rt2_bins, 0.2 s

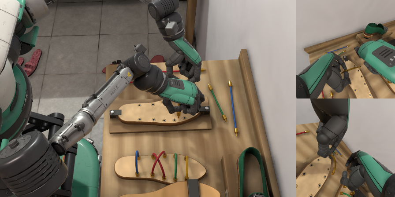R 586 -38 987, 14 -22 -97, 98 14 12, 7, tips 18 31 106, 18 63 108, 6 43 74, -10 40 66, -21 39 60. L 573 45 993, -30 -50 -81, -95 10 29, 1, tips 18 -34 106, 19 -56 108, 7 -44 64, -10 -43 57, -22 -41 52. Base. Camera 511 -521 1813, -3 54 -84, 100 0 -3

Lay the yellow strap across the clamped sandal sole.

0 126 128 125 126 128 122 236 128 128 128 128 128 128 128 128 128 128 128 128 128 128 128 128 128 128 128 128 128 255 128 128 128 128 128 128 128 128 128 128 128 128 128 128 128 128 128 128
